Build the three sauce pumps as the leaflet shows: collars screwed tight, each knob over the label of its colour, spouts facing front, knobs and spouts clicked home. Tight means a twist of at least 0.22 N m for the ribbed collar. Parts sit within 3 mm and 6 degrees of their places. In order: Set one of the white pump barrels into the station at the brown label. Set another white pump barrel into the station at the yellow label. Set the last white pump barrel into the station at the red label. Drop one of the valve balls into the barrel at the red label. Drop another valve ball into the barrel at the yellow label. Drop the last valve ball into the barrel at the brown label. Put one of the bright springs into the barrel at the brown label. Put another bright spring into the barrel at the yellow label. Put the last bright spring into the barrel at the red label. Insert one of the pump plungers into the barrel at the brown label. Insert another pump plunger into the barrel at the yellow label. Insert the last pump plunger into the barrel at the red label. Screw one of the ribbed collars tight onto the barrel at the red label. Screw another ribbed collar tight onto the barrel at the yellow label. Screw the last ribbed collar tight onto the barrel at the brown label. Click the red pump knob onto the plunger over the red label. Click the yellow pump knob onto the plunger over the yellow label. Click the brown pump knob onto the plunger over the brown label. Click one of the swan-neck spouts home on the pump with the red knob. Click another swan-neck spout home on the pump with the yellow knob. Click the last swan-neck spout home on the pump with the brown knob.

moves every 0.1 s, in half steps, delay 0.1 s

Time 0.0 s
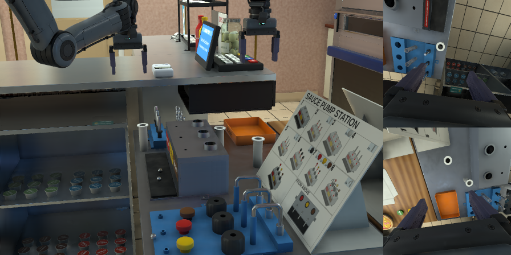C518 R551561605500600500401500485094e590454555 L444573629500600500401500485094e406540550

hold
B500501498
B500503493
B501505487
B501508480
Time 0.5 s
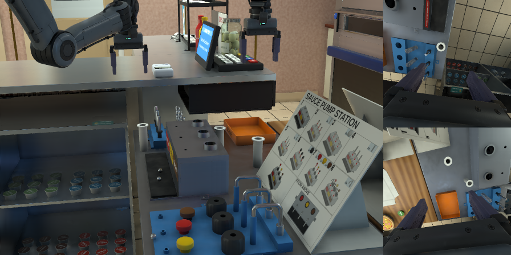C518 R551561603500600500401500487094e590454554 L445573629500600500401500487094e406540551

B501511473
B501514466
B502516460
B503518454
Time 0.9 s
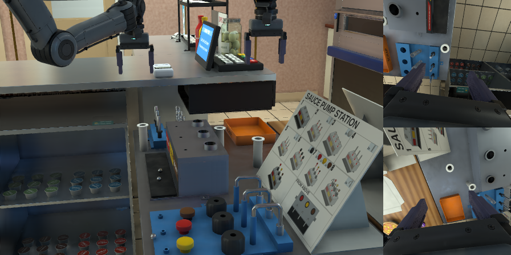C518 R554561594500600500400500496094e589454543 L451573629500600500400500496094e405540554

B503520448
B503522443
B504524439
B504526434
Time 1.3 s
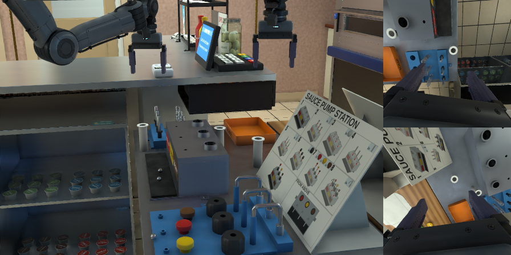C518 R558561576500600500401500512094e584454521 L462573628500600500401500512094e405540561

B504528430
B504529426
B505530424
B506531421
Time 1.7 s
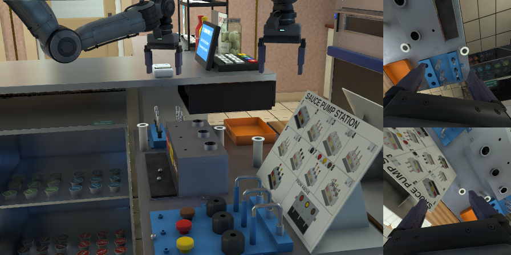C518 R558561552500600500406500533094e573454494 L476573624500600500406500533094e405540571

B506531419
B505532417
B505533417
B505533417
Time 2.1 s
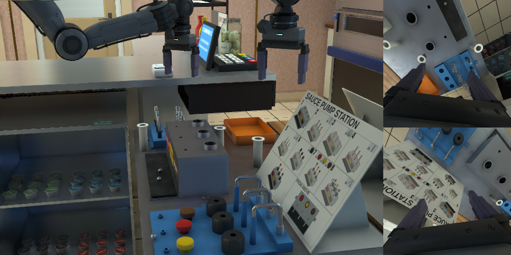C518 R553561526500600500417500556094e552454466 L491573615500600500417500556094e409540582

B506532417
B506532418
B505532419
B505531421
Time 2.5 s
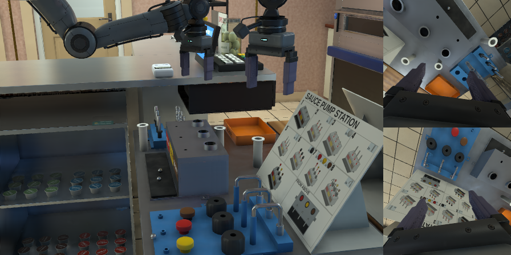C518 R540561501500600500434500575094e524454443 L503573604500600500434500575094e415540592

B505530423
B505529426
B504527431
B504526435
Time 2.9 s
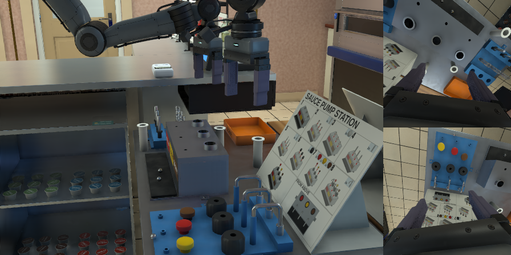C518 R523561482500600500453500588094e494454429 L510573590500600500453500588094e423540599

B504524439
B503522443
B502520449
B502518454
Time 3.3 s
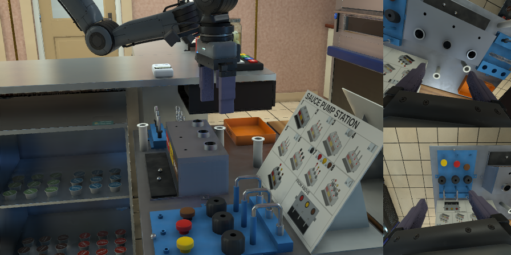C518 R508561470500600500470500595094e468454423 L515573579500600500470500595094e430540603

B502516460
B502513467
B502510473
B501508479
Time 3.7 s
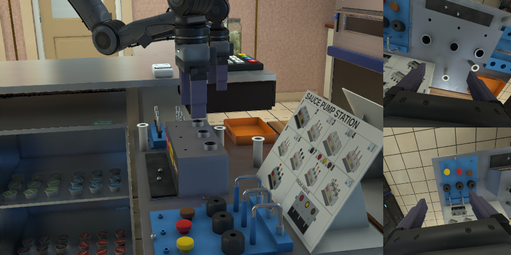C518 R496561464500600500481500598094e450454422 L516573571500600500481500598094e435540606

B500506486
B500503494
hold
hold
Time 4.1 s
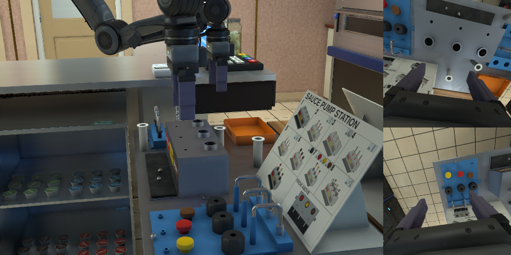C518 R493561462500600500484500599094e444454422 L516573569500600500484500599094e437540606

hold
hold
hold
R500498500500498500500
R499498498502494499500
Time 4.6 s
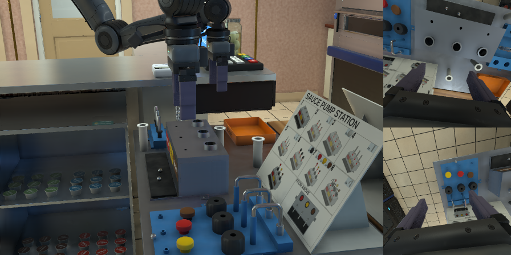C518 R493561462500600500484500599094e444454422 L516573569500600500484500599094e437540606

R499498498502490499500e487504494
R499496498502488499500
R500494500504484499500e487502494
R498496501505480497500e483506493
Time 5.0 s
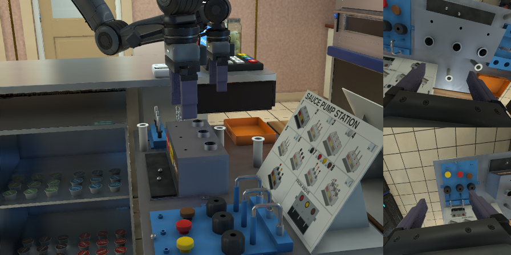C518 R493560462501600502476498597094e442455421 L516573569500600500484500599094e437540606

R497496503506476495500
R496496507507474496500
R499496512509472497500
R499496516510468495500e479520492
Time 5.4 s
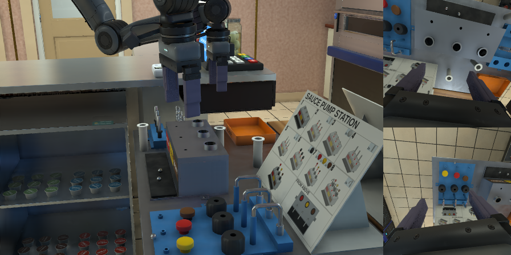C518 R492559463503600508458494591094e437458419 L516573569500600500484500599094e437540606

R500498523510464493500e481524492
R502498530510462493500e489526495
R502498534510462493500e490530493
R504498537511460491500e493530496
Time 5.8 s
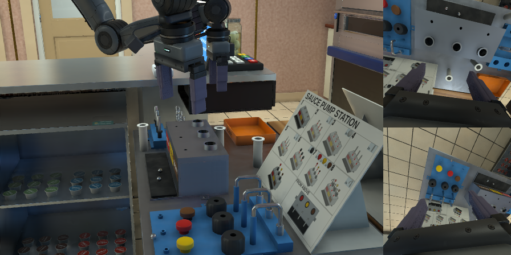C518 R492558469504599517435490575094e434462418 L516573569500600500484500599094e437539606

R507496542512458489500e499532498
R506496543512460489500e504530501
R506494543510462488500
R507494542510462488500
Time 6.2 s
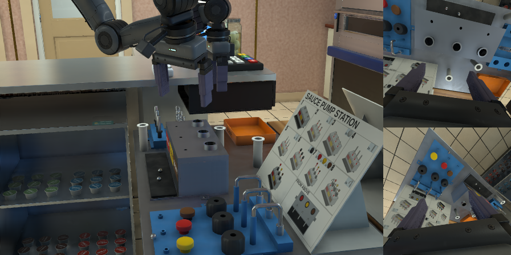C518 R493558478506596526414491551094e433469417 L516573569500600500484500599094e437540606

R508494538507464490500e510524503
R507492533505470489500e512518503
R507492531505474491500e510514503
R503496526504478493500e512510503
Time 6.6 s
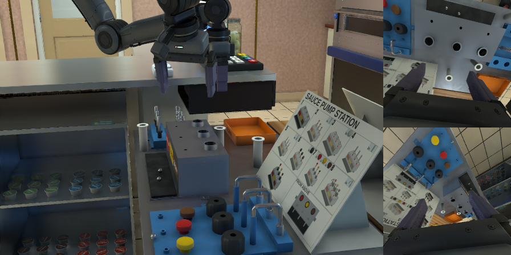C518 R495556486506594533404497527094e435474418 L516573569500600500484500599094e437539606

R505494520504482495500
R502496513503488497500
hold
R499500502501498498500
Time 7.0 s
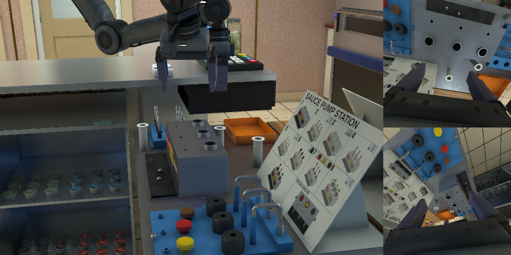C518 R496555490505593536401500515094e437476419 L516573569500600500484500599094e437539606

hold
R500500500
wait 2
L505500506501500498500
L514500517504498493500
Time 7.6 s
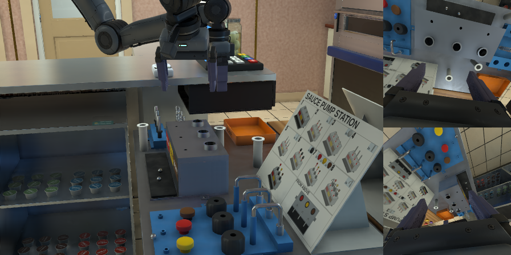C518 R496555490506593536401500514094e437476418 L516573569500600500484500599094e437539606

L526500533508498488500
L536500548511496483500
L547496560514496475500e502506544
L554490570515496469500e499506554
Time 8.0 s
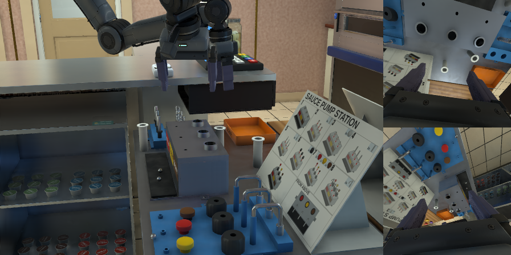C518 R496555490506593536401500515094e437476418 L523573577511599507482495598094e438540611

L558486578514498467500
L563480583513500462500
L562474587514502460500
L558468586512504460500
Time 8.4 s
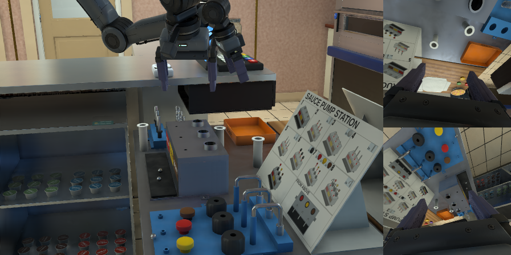C518 R496555490506593536401500514094e437476418 L536569595537591518479490597094e439540625

L552462580507508460500e495484596
L539462574506514464500e492476604
L527464572503518468500e489468609
L512472566499520475500e482462603
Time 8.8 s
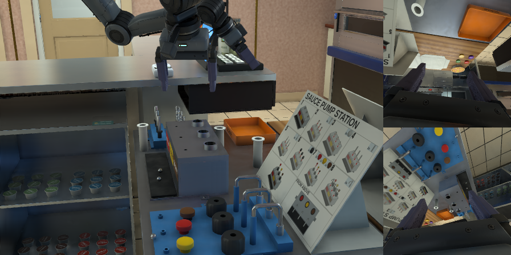C518 R496555490506593536401500515094e437476418 L546561612562576520483489598094e438536646

L495478559496520484500e478456598
L478484560496520493500e474450595
L463492562494520500500e469448591
L449498566493516508500e467444584
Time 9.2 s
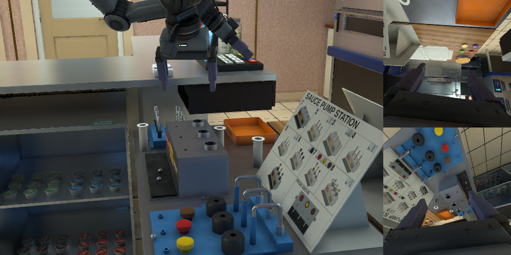C518 R496555490506593536401500514094e437476418 L544556625572569508497492600094e433527668

L438504569494512515500e465442575
L429506571494508521500e463442568
L418508572495504526500e464442560
L416506571496500526500e464442552
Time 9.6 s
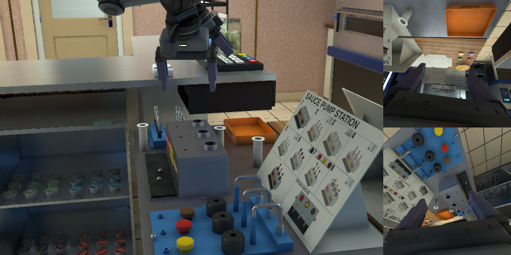C518 R496555490506593536401500514094e437476418 L529557641564577499505497600094e425514685

L418506567498498527500e467448542
L422504560498496527500e469454535
L428502554499492525500e473460529
L439500545498492520500
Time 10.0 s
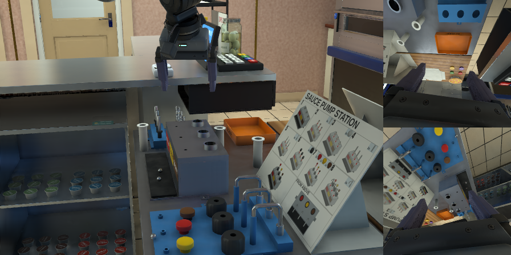C518 R496555490506593536401500514094e437476418 L511558655548588499503500600094e417502695

L454500535500494515500
L468498524501496511500
L484500512
L494500505
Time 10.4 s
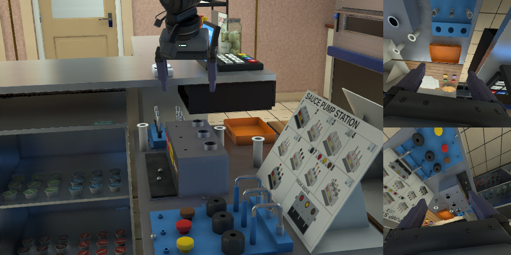C518 R495555490506593536401500514094e437476418 L502558661539592500499500600094e413497699

hold
hold
hold
R500506500e502504501 L502506501e504504499
R500520500e502518501 L502520501e504518499
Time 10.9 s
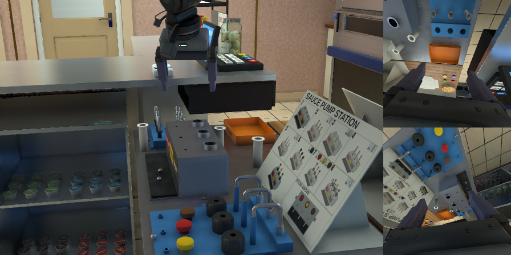C518 R496555490506593536401500515094e437476418 L501558662539592500499500600094e412497699

R500536500e500536500 L500536500e502536499
R498548499e500546500 L498546499e501546498
R500554500e502548501 L500552500e501548498
R500554500e502548501 L500554500e501546498
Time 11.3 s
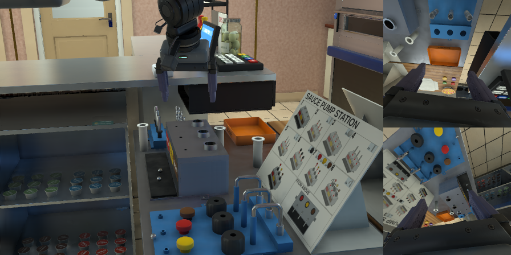C518 R496562490505593536401500514094e437483418 L501565662539592500499500600094e412503699

R500546500e500546500 L500548500e501544498
R500534500e500540500 L500536500e502540501
R500518500e500528500 L500518500e504528501
hold
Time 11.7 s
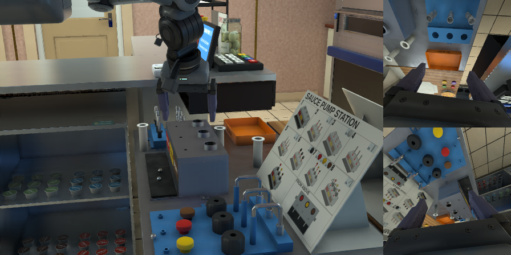C518 R495573490505593536401500514094e437493419 L502576662539592500499500600094e412513699

hold
hold
hold
R500502500 L501504498499500502461
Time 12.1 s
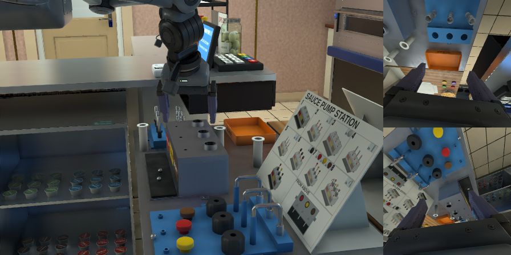C518 R496573490506593536401500514094e437494418 L502576662539592500499500600094e412515699

L506510485e517504492
L514518467501502504500e534504489
L521532444500504508500e558504480
L528544427499506510500e576504470
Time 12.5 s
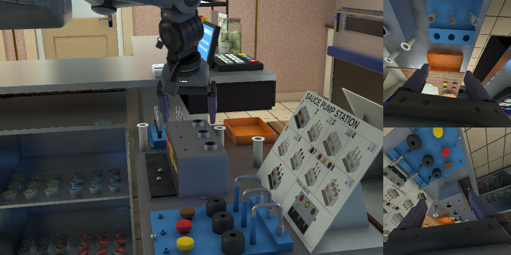C518 R496573490506593536401500515094e437494418 L503578658537593500500500600073e416515698

L531548417501506511500e584502462
L531550415501506511500e589500453
L532550413501506511500e585508444
L532552413501506511500e583508437
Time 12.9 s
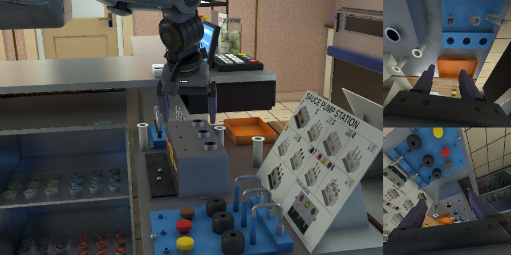C518 R496573490506593536401500515094e437494418 L509589641529596499504500600055e434516690

L532550413501506511500e577512429
L533550416501506511500e569520422
L529558423501506511500
L522564438500504508500
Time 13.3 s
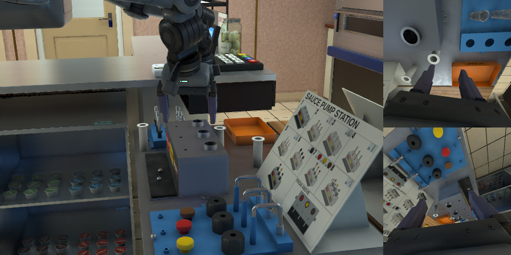C518 R496573490506593536401500515094e437494418 L517600622521598498509500600055e451519674

L511558464501502504500
L504544487
L501524498
hold
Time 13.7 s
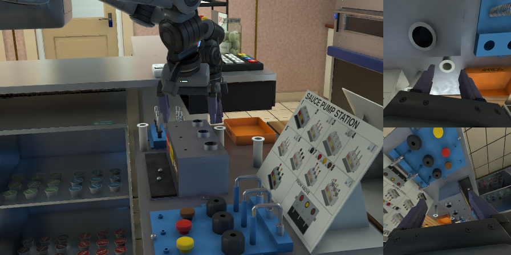C518 R496573490506593536401500514094e437494418 L520612613517599499511500599055e457524663

hold
L500500500
L500502500
L506514500
L511526499
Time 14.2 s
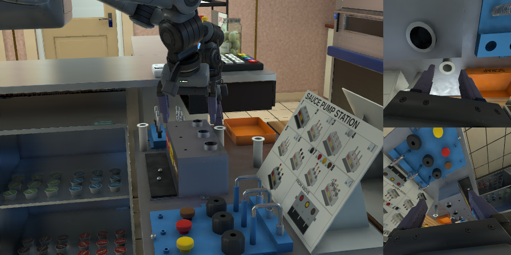C518 R496573490506593536401500514094e437494418 L520613613517599498511500599055e457525663

L509530498500502500500
L504526499
L500516500
L499506502
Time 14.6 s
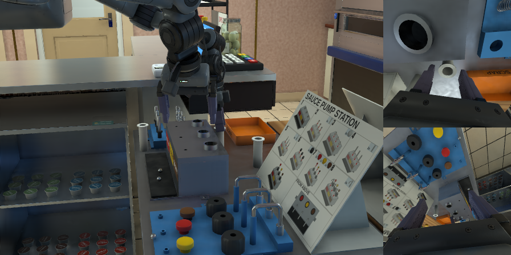C518 R496573490506593536401500515094e437494418 L522619613517599498511500599055e457527660

hold
L502500501500500500479
L500498500
hold
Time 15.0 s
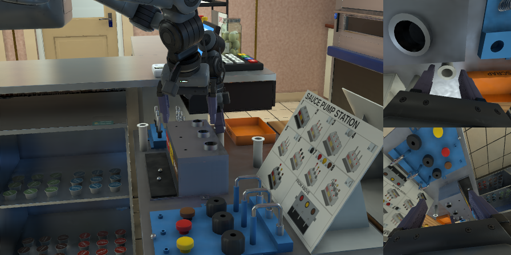C518 R496573490506593536401500514094e437494418 L522620613517599498512500599055e457527660

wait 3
L500500500500500500494
hold
hold
L501482498
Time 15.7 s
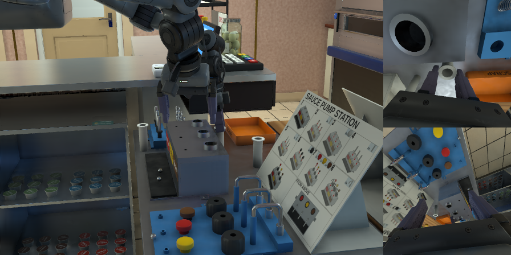C518 R496573490506593536401500515094e437494418 L522620613517599498512500599039e457527660

L499458496
L500430487498506499500
L499410477500514500500e515458513
L496398470500518500500e529432508
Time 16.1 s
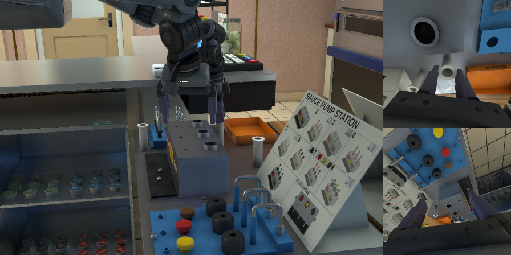C518 R496573490506593536401500514094e437494418 L521608611517598497515500599039e458524662

L496398465500520500500e537414502
L492410450499528502500e538408492
L486424427499540502500e541410473
L483448408499552502500e540422456
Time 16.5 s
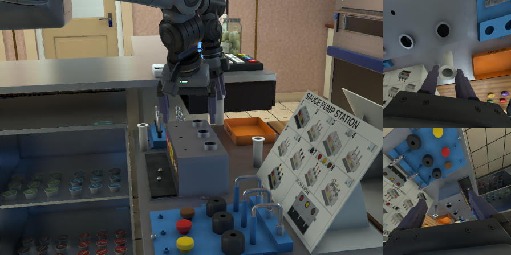C518 R496573490506593536401500514094e437494418 L520587601517598494533500594039e464508663

L482470397502560501500e536452440
L482484391500562500500e534476429
L481492388499564502500e528488425
L480496390500564500500e526488420
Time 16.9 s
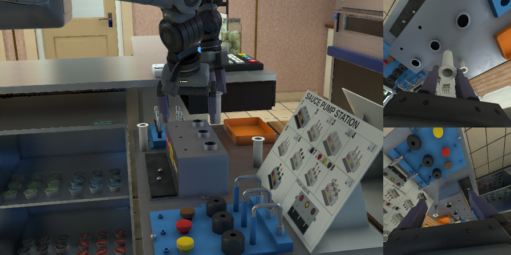C518 R496573490506593536401500514094e437494418 L516581578512599488571500570039e473496651

L480498390498564499500
L481500394498562499500
L484502406500556500500
L488510434500538500500
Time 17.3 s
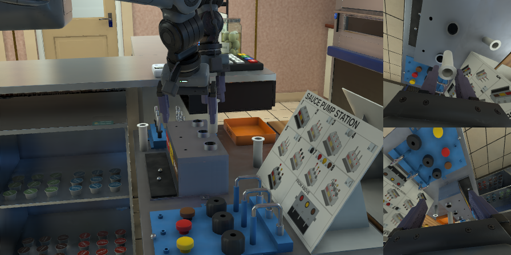C518 R496573490506593536401500514094e437494418 L512581555505598483596500529039e477494632

L492518464500520500500
L496516486500508500500
hold
hold
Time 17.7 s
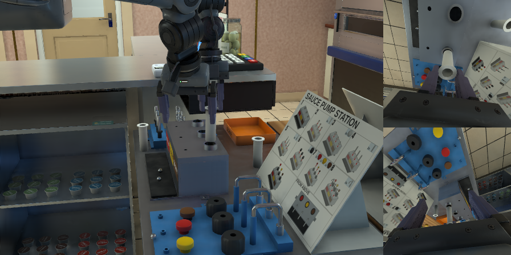C518 R496573490506593536401500514094e437494418 L510584547502599483599500515039e478495622

hold
L498508499501500498500
L497516497
L495524496501500498500
L498530499
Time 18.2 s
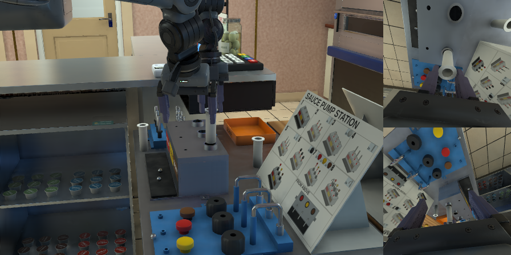C518 R496573490506593536401500514094e437494418 L510586547503599483599500515039e478496622

L500548500
L500564500
L500570500
L500564500e492530485
